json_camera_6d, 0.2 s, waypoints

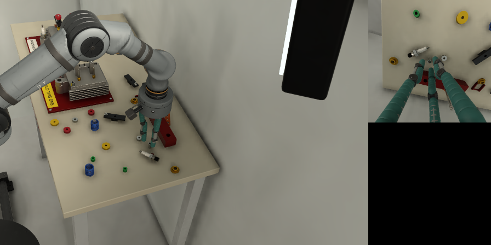R -108 51 1235, -14 70 70, -99 -16 -4, 27. Base. Camera 1808, 15 -70 -70
{"arm": {"position": [-0.108, 0.051, 1.235], "rotation": [-0.086, 0.699, -0.710, -0.986, -0.161, -0.039], "gripper": 0.027}, "base": [0.000, 0.000, 0.000]}

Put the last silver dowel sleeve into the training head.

{"arm": {"position": [-0.109, 0.063, 1.244], "rotation": [-0.086, 0.700, -0.709, -0.986, -0.161, -0.039], "gripper": 0.027}, "base": [0.000, 0.000, 0.000]}
